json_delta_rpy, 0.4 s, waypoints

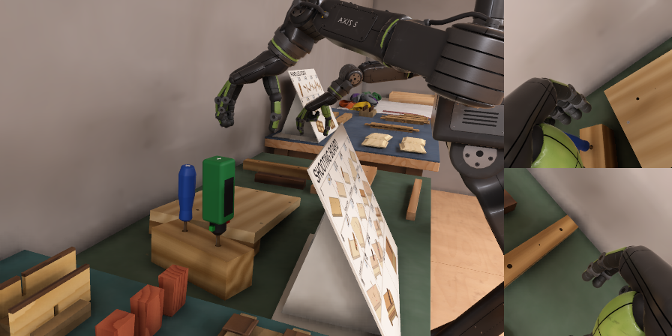R 456 -365 140, 0 -1 -100, 97 25 0, 66, tips 15 8 125, 24 89 126, 6 89 125, -10 40 66, -22 39 59. L 429 360 269, 0 -1 -100, -100 1 0, 73, tips 15 -3 124, 21 -91 126, 4 -91 125, -12 -91 122, -28 -93 108. Base. Camera 142 1152 408, 32 -91 -26, -94 -35 7

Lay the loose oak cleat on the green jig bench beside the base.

{"right": {"position": {"x": 40.5, "y": 53.5, "z": -33.1}, "rotation": {"roll": -0.1, "pitch": 0.0, "yaw": 37.0}, "grip": 0.64, "thumb": {"thumb_x": 0.0, "thumb_y": 2.7, "thumb_z": -0.2}, "index": {"index_x": 0.0, "index_y": -1.8, "index_z": -0.6}, "middle": {"middle_x": 0.0, "middle_y": -4.5, "middle_z": 0.0}, "ring": {"ring_x": 0.0, "ring_y": 0.1, "ring_z": 0.0}, "little": {"little_x": 0.4, "little_y": 0.0, "little_z": 0.3}}, "left": {"position": {"x": 11.7, "y": 34.1, "z": -8.3}, "rotation": {"roll": 0.3, "pitch": -0.3, "yaw": 12.2}, "index": {"index_x": 0.0, "index_y": -0.2, "index_z": 0.0}, "middle": {"middle_x": 0.0, "middle_y": -0.2, "middle_z": 0.0}, "ring": {"ring_x": 0.0, "ring_y": -0.2, "ring_z": 0.0}, "little": {"little_x": 0.1, "little_y": 0.3, "little_z": -0.3}}}
